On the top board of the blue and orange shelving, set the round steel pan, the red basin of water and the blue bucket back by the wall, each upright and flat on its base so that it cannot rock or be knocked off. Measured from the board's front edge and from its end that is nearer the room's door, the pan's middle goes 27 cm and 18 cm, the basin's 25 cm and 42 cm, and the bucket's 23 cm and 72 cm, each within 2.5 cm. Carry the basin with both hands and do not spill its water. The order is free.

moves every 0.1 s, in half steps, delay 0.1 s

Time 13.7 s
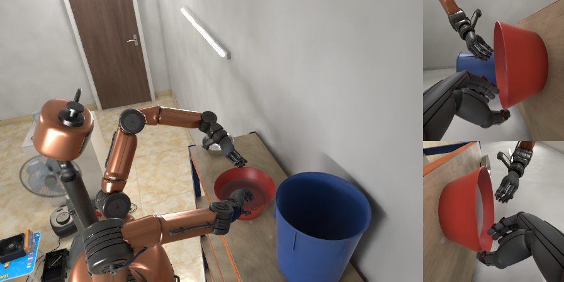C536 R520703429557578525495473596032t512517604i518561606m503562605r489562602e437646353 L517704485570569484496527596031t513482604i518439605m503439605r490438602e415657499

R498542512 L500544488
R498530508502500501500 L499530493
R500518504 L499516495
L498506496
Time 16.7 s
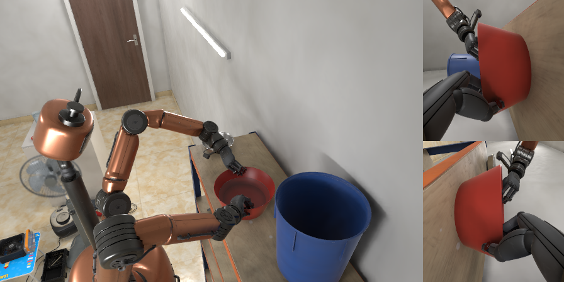C536 R520712432556579526495472596000t513532604i517541605m504542604r489543604e442647357 L517712482570570483496527596000t513466602i518456605m501456605r490455602e417659501

R498472496 L496472500
R495472497 L496472500
R495476497r502490495 L496476500
R497484498 L497484501
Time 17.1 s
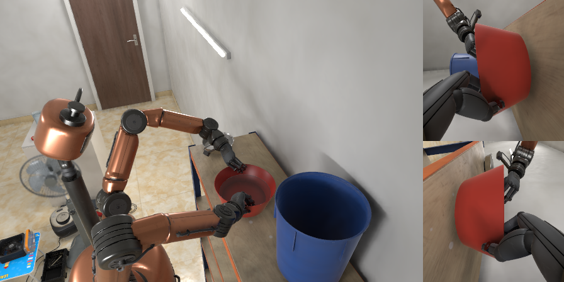C536 R520708432556579526495472596000t513532604i517541605m504542604r489543604e441646356 L518708482570570483496527596000t514466602i518456605m501457605r490456602e416658500

L499490502
hold
hold
hold
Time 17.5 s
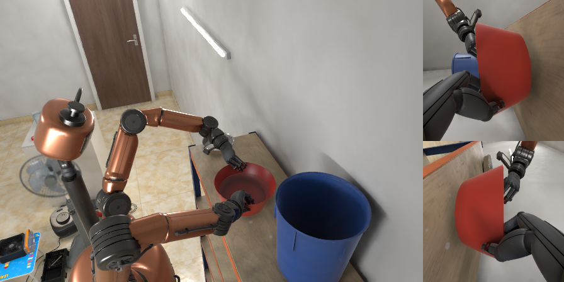C536 R520707432556579526495472596000t513532604i517541605m504542604r490543604e440646355 L518707482570570483496527596000t514466602i518456605m501457605r490456602e416657500

R498494499 L499494502
R504492500500502500500 L504494505
R513492505 L517494507500500500500t503472484m503511494r500503499
R521494507501504498500 L526494510500502500500
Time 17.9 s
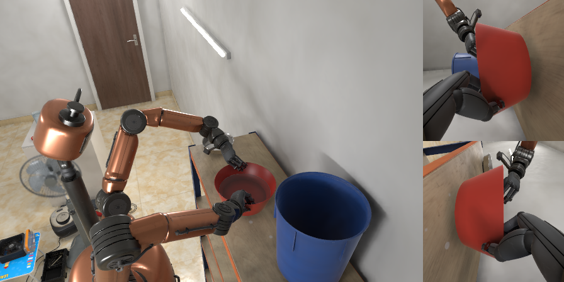C536 R521707433556579526495472596000t513532604i517541605m504542604r490543604e441646356 L518707483570570483496527596000t514466602i518456605m501457605r490456602e416658500

R529494510501506498500 L536492514
R536492514500506500500 L544492516500504500500
R541490517500506500500t505532481m500493496r501490494 L549490519501506498500
R546490517499508497500 L554492522501504498500
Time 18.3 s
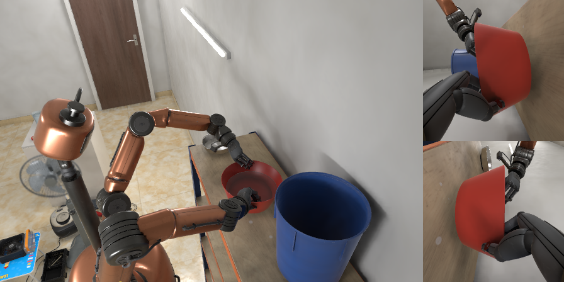C536 R527706435557579524498472596000t513532604i517541605m504542604r490543604e445647359 L526706485569570482498527596000t514466602i518456605m502457605r490456602e424662502

R547492518499508497500 L557494521500504500500
R547496518501508498500r503489494 L557496521498504499500
R546498517 L556498523498504499500t501473484
R540500514501506498500 L551502520500504500500
